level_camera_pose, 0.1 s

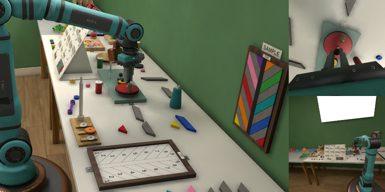R -23 600 1516, 0 100 1, -66 0 -75, 17. Base. Camera 690, 3 41 91, 100 -8 0
R494650629500600501434500425017 B500500500

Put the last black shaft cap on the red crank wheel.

R494652628500600500433500425000
